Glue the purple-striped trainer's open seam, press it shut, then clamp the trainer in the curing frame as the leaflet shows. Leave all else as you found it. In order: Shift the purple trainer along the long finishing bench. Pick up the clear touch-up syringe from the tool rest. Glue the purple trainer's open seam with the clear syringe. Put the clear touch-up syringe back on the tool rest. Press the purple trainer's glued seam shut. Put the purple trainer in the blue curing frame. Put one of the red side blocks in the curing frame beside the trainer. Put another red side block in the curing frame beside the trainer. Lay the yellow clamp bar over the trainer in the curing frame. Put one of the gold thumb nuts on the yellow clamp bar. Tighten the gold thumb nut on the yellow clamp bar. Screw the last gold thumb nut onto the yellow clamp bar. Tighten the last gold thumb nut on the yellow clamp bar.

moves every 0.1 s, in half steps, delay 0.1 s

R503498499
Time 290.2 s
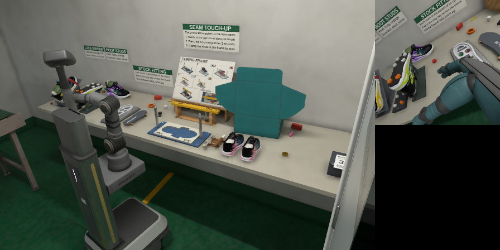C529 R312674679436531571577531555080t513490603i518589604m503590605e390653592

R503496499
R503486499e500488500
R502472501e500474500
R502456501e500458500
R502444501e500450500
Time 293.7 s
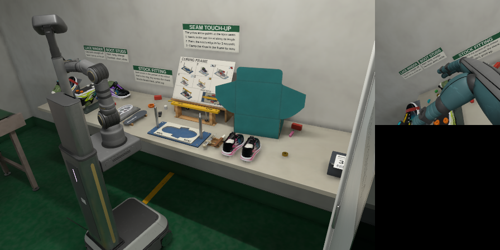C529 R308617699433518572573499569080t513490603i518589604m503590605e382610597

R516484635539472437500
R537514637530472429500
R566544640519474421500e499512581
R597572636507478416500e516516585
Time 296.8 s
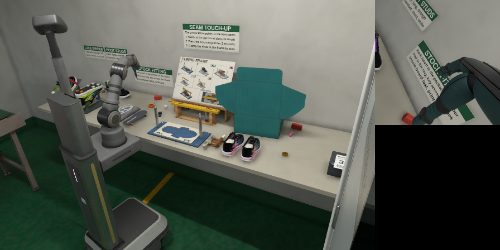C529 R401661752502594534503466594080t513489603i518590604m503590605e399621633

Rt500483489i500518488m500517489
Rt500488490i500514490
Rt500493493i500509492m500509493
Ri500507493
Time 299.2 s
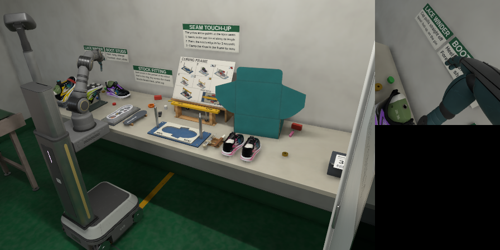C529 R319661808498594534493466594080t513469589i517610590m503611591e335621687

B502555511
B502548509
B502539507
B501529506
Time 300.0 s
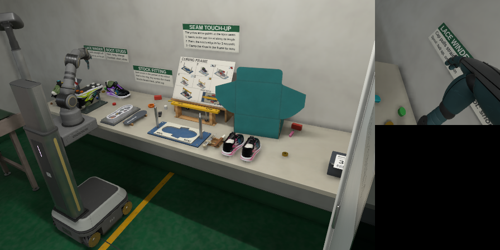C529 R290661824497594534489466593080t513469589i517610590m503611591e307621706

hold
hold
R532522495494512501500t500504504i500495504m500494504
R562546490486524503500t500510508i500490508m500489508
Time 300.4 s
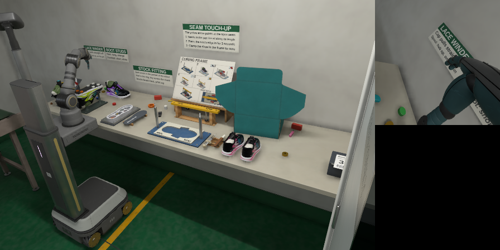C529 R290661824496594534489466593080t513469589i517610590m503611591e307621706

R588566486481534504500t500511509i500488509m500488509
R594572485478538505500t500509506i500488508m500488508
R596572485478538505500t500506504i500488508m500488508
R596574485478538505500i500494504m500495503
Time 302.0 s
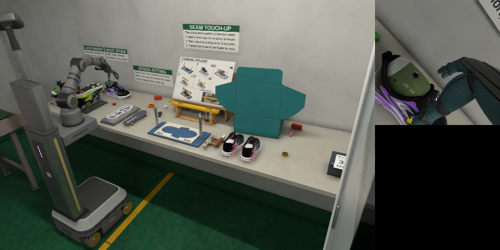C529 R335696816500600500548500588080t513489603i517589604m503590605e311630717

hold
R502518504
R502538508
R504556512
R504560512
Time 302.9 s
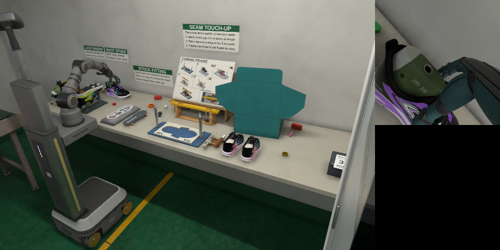C529 R335708819500600500548500588080t513490603i517589604m503590605e311635721

R501528498
R501522498
R501514498
hold
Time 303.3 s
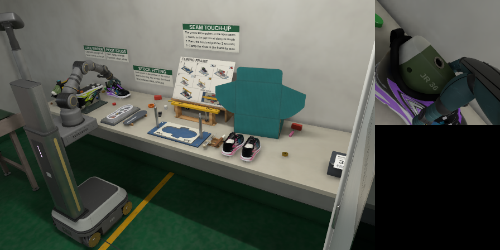C529 R335713819500600500548500588080t513490603i517589604m503590605e311637723

hold
hold
Rt500502501i500498501m500498501
Rt500504501i500496501m500496500
Rm500495500
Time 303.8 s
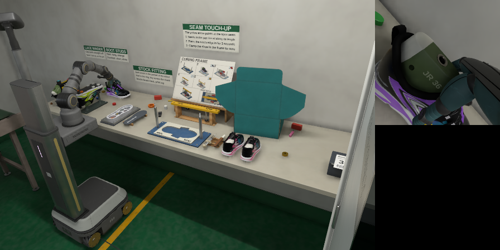C529 R335714819500600500548500588080t513490603i517589604m503589605e311638723

Rt500505501i500496501m500495500
R502500501t499500500i500494500m500494500
Rt500499500m500494500
Rt500499500m500495500
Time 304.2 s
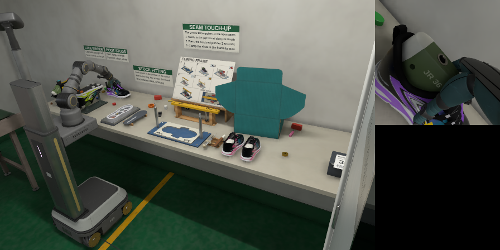C529 R335714819500600500548500588078t513493604i517583606m503583605e311637723

Ri501496500m500494500
Ri501495500m500495500
Ri500495500m500495500
Ri500495500m500495500
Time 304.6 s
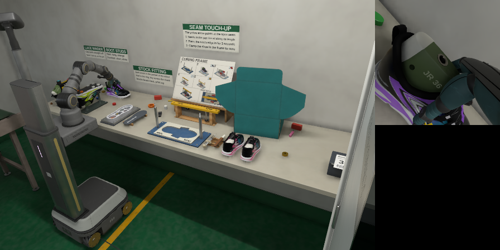C529 R335714819500600500548500588073t513492604i518578605m504577605e311638723

Ri500495500m500495500
Ri500499500m500495500
Ri500501500m500495500
Rt500508502i500496500m500498500
Rt500523503i500486499m500494499
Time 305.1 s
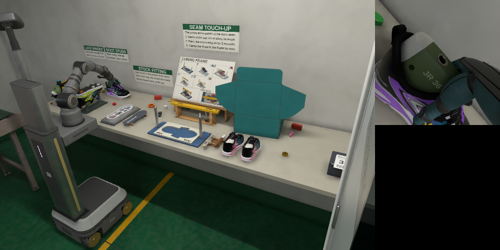C529 R335714819500600500548500588068t513492604i518574605m504571605e311638723

Rt501537501i499477497m500490498
Rt501536498i499474496m500486497
R501498498t501532497i499473495m500485497
R501492498i500473495
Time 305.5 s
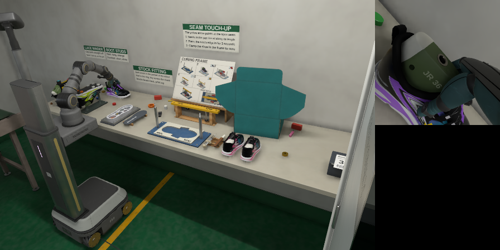C529 R335714819500600500548500588055t512503606i517572605m504570605e311638723

R501482498
R501464498t502532497
R501446498
R501432498
R501428498
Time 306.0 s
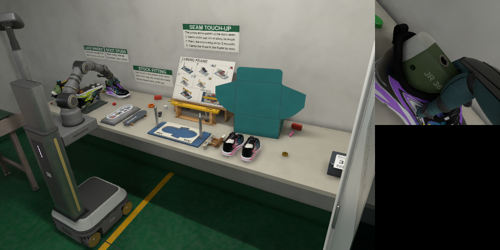C529 R335711819500600500548500588055t513502606i518570605m504568605e311636722

R501444498
hold
hold
hold
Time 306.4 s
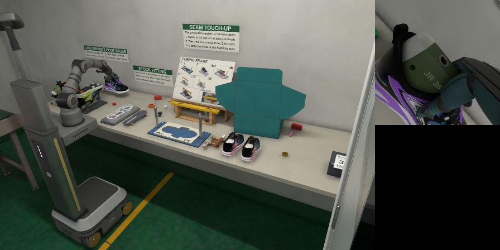C529 R335702819500600500548500588055t513502606i518570605m504568605e311634720

R501494498
hold
R515496484499502497500
R545500458
R574502431
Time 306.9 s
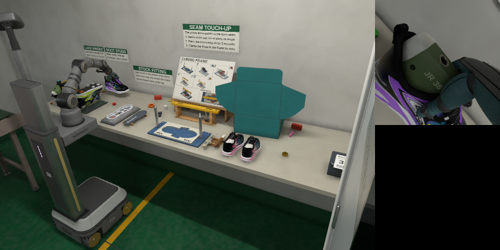C529 R336702818500600500548500588055t513502606i518570605m504568605e311634720

R590502415499500497500
R590504415499500497500
R583504421499500494500
R572504430
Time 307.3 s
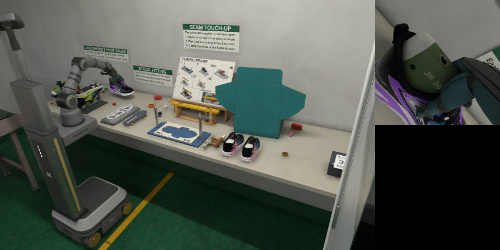C529 R350703806502600500548499588055t513502606i518570605m504568605e315628713

R560500442499502497500
R548500453499502497500t500533497m500488497
R538498465
R525498476
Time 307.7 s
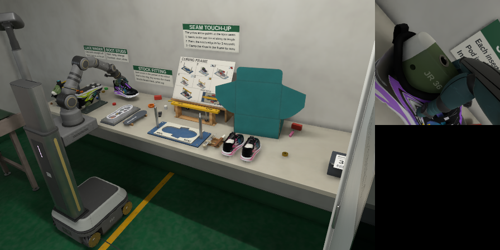C529 R360704796504600500549498587055t513502606i518570605m504568605e319625707

hold
hold
hold
hold
R501504498
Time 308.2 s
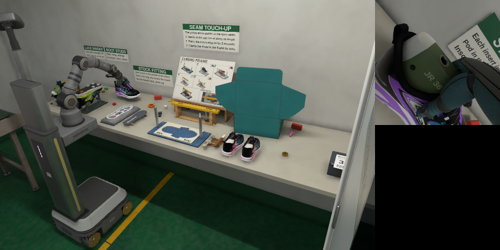C529 R362704794504600500549498587055t513502606i518570605m504568605e320624705

R501514498
R501524498
R500526500
R500524500
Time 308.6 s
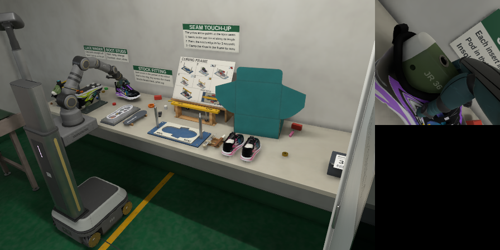C529 R362707794504600499549498587055t513502606i518570605m504568605e320625706

R501522498
R501516498t499532497
R501510498
R498508499
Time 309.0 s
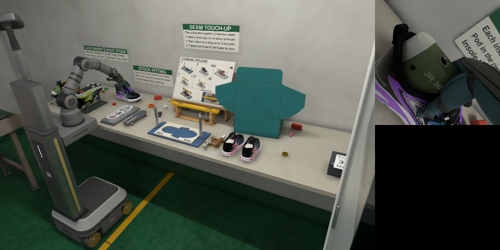C529 R362711794504600499549498587055t513502606i518570605m504568605e321627708

R500506500
R498506499
R501504498
hold
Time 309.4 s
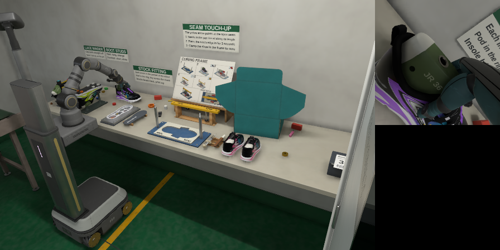C529 R362714794504600499549498587055t512501606i518570605m504568605e321627709

R501498498
Rt502532497i500476495
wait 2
R500500500t501517501i499488499m500494499
R500498500t500501500i499500500m500501500
R500496500t500499500i500501500
R501494498t500499500i500502500m500502500
R501492498t500499500i500502500m500502500
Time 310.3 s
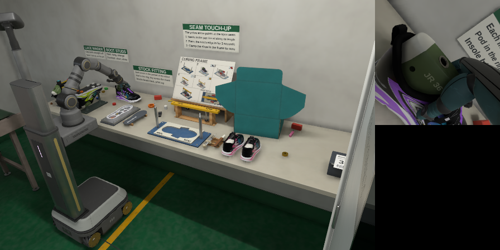C529 R362714794504600500549498587058t512499605i518571605m504569605e321627709

R501490498t500499500i500503500m500503500
R500482500t500490497i500512500m500513500
R500470500t501486495i500513500m500518500
R500452500
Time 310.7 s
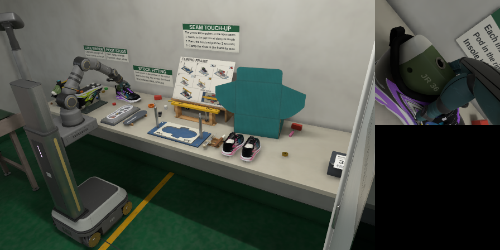C529 R362712794504600499549498587065t512496605i518576606m504573605e321627708

R501436498t501494498i500506499
R500426500t501500500e500482471
R501424498t500503502
R500432500t500504502
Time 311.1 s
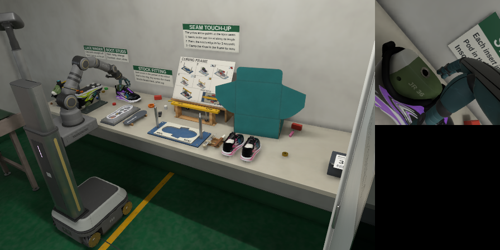C529 R362703794504600500549498587080t513485601i518587605m504588605e320624705

R503442499t500504502
R503464499
hold
hold
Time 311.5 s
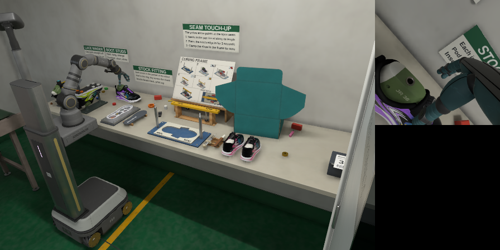C529 R362693794504600499549498587080t513489603i518588605m504588605e320622702

hold
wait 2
Ri498501500m500488500
Ri497501499m500466489
Ri496501499m501453470
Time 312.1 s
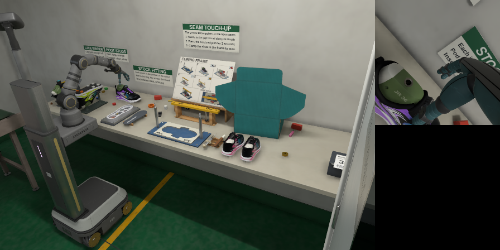C529 R362693794504600499549498587080t513490603i517588605m504582605e320622702

Rt500499500i497502499m502462460
Ri498503499m502481468
hold
hold
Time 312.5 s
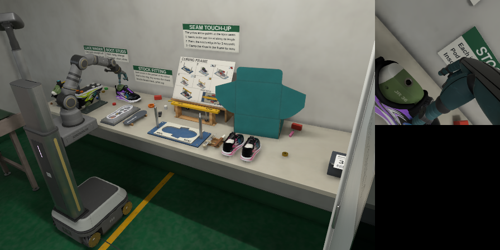C529 R362693794504600499549498587060t513490603i513588604m505537566e320622702

Rm500499498
R518496483497502501500t500505501i500495501
R551488455492504504500t500509501
R583482425490508508500
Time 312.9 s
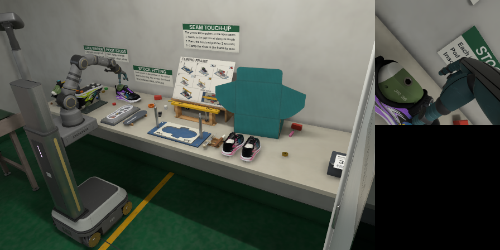C529 R362693794504600499549499587059t513490603i513588604m505536563e320622702

R601478409489510509500t499503501i499497501
R606478402492510509500t500507501i500491501m500500499
R606476402493510507500t500501500i500497500
R606476402498510503500
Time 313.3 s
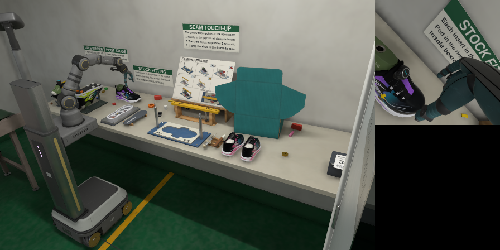C529 R379689778499600493554506584045t513499605i513579606m505536562e324621696

R607476400502512501500
R607478400507512497500
R605478399511512495500
R604478401515510488500
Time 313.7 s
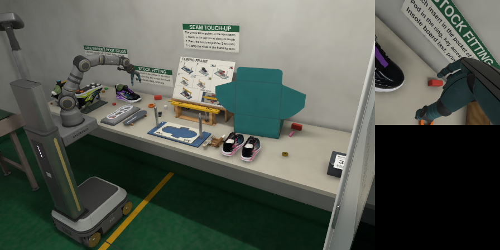C529 R396686762498600494559506581047t513499605i513581605m505536562e328621689

R603476398520510484500
R601478399524510482500
R601478399528512480500
R594480404530510477500
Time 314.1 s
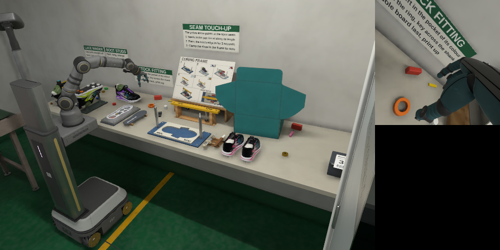C529 R411682748505600504563494578047t513499605i513581605m505536562e331621680

R586482413528510475500
R574486424524508478500
R559488440521506483500
R542492458515504488500
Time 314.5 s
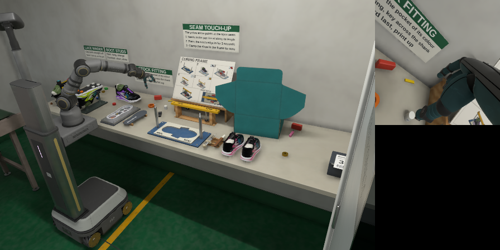C529 R427679732519596520565472571047t513499605i513581605m505536562e335622669

R523494477
R510496492
hold
hold
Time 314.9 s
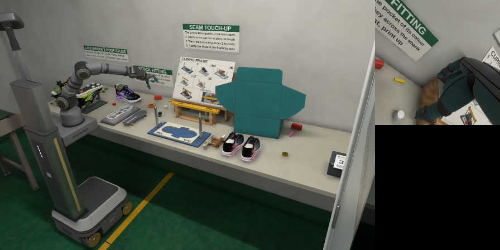C529 R431678728524594525565466568047t513499605i513581605m505536562e337625664

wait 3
R499500502
R499502502
hold
hold
R501500503
hold
hold
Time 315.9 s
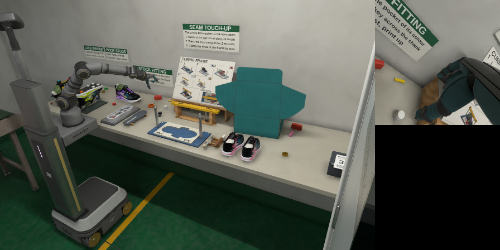C529 R431678728523594525565466568047t513499605i513581605m505536562e337625664

hold
B498497500
B496491500
B492484500
R502500497 B489477500
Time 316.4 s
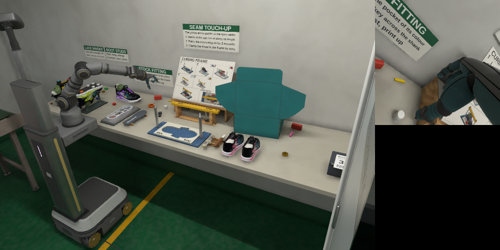C529 R431678728524594524565466568047t513499605i513581605m505536562e338625663

B485470500
B483464500
B480458500
B477453500
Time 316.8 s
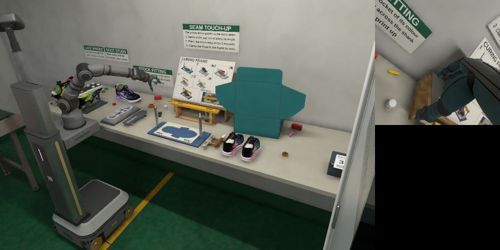C529 R438678717524594524565466568047t513499605i513581605m505536562e344625652

B474448501
B472443501
B470439500
B469435500
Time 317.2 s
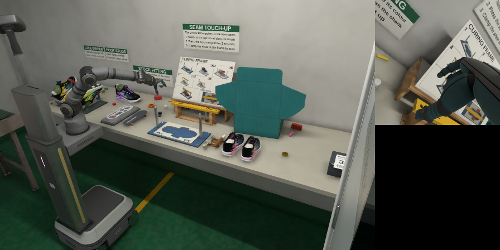C529 R450678698523594525564466568047t513499605i513581605m505536562e356625633

B467433500
B466431500
B465430500
B466429501
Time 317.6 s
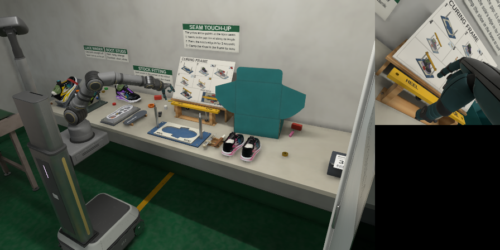C529 R465678673523594525565466568047t513499605i513581605m505536562e371625609

B466428501
B466429500
B465430500
B466433500
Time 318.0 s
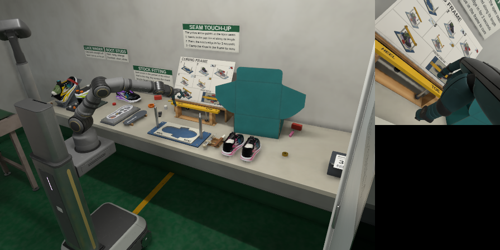C529 R482678647523594525564466569047t513499605i513581605m505536562e388625582

B468435500
B471439500
B472443500
B474447501
